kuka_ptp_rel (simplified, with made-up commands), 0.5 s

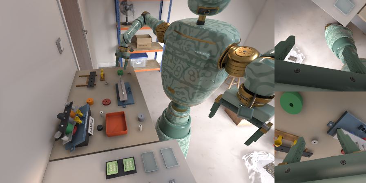R joints 70 109 -86 136 96 -62 -157, 294 -419 1017, 29 12 -95, -38 92 0, 74. L joints 72 87 -44 130 158 -140 99, 301 379 1176, 0 0 -100, 0 -100 0, 110. Torso joints 400. Base. Camera 695 433 1528, -43 -65 -63, -84 54 2

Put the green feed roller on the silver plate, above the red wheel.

R: PTP_REL {A1 -0.36, A2 6.24, A3 -15.54, A4 -6.73, A5 -16.54, A6 24.79, A7 -2.50}
L: PTP_REL {A1 -0.05, A2 0.04, A3 0.00, A4 -0.01, A5 -0.09, A6 0.09, A7 -0.12}
